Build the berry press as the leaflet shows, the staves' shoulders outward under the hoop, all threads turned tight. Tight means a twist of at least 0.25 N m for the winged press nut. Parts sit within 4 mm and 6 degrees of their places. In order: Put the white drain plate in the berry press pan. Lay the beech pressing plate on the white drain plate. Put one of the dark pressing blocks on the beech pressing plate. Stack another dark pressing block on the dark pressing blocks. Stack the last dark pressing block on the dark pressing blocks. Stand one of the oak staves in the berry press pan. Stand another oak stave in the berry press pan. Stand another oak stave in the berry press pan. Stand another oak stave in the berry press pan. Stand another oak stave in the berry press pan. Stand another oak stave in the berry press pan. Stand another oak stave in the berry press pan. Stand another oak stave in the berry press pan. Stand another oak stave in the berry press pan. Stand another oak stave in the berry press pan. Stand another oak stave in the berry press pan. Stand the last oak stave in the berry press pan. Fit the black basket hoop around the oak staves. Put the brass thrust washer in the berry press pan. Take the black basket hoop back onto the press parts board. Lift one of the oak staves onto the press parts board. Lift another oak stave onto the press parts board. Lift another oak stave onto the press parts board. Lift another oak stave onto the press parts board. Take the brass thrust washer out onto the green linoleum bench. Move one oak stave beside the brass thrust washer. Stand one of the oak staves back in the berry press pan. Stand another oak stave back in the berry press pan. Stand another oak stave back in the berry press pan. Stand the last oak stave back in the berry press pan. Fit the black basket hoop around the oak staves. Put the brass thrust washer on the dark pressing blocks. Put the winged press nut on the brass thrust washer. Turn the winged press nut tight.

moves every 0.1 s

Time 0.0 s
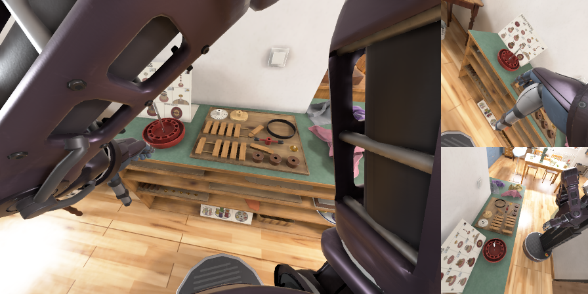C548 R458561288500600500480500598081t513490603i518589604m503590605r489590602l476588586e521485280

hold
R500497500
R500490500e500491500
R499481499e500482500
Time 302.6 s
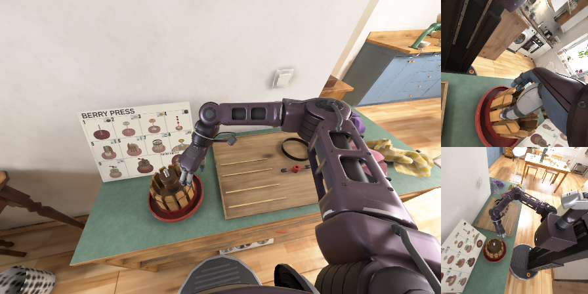C548 R481600312490599499448494415052t513506606i520570606m505571605r492534555l483532550e562550317

R552499514495540504500t500506499i500488500m500488500e574500467
R553499514495541504500t500509500i500488500m500488500e572502459
R553499514496541505500t500510500i500493500m500495500e565501453
R553500514496541505500t500511500i500496500m500496500e560501447
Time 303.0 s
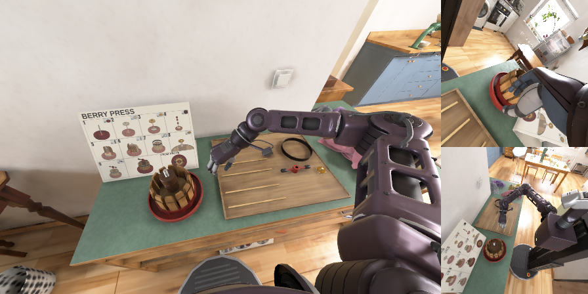C548 R503600319483599500410484460026t513517605i520555606m505556605r492534555l483532550e589550303

R553500514497541506500t500503499i500497499m500497499e553501443
R552500513499541506500t500506498i500495498m500494498r500500499l500501499
R552500514500542506500t500502499i500499499m500499499r500500501l500501500
R552501516500541506500t500506499i500498500m500499500r500500499
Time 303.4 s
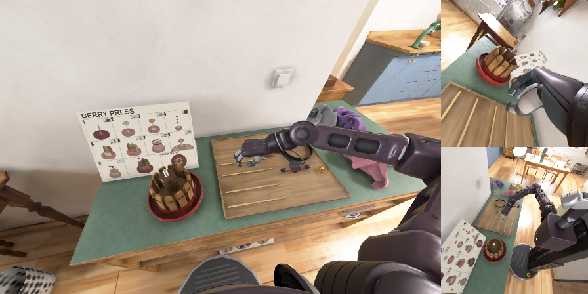C548 R523600325477597509404476514015t513524604i520551604m505552604r492534555l482533549e607551281

R550504519501541506500t501509498i499497499m500498499r500500498l500500498
R548508522502541506500t501510498m500497499
R543512523503539505500t500498501i500502501m500501501r500500501l500500501
R537514523503535504500t499494502i501505502m500503502l500500501
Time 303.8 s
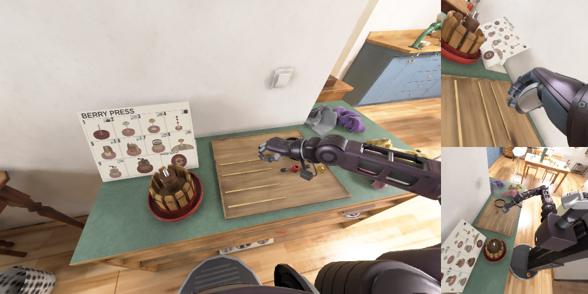C548 R542602334478595523427468561006t513531602i519549604m505550604r492534553l482533548e614553264

R532516522503531503500l500500501
R531518522503531502500l500500501
R532519523504532502500
R534520525505534502500
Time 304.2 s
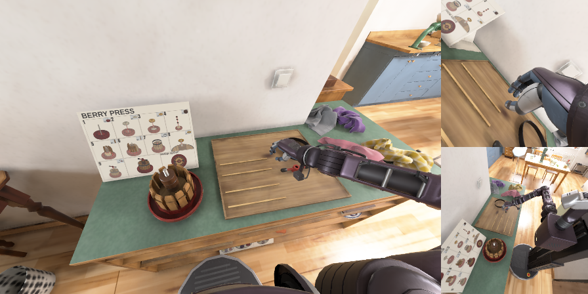C548 R555609343486593534459463584015t513525604i520553606m505553605r492534555l482533550e615554263

R538522528506537502500
R541524530507540501500
R542525532507542500500e485504541
R541524532507541499500e479505547
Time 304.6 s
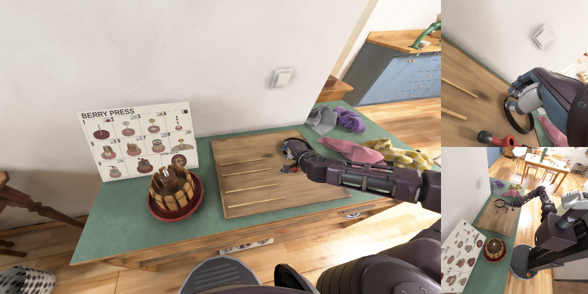C548 R571618354503590544505456590015t512525604i520553606m505553605r492534555l482533550e611556273

R538521530506538498500
R531519524505533498500
R522513517504525498500
R513509511503516498500
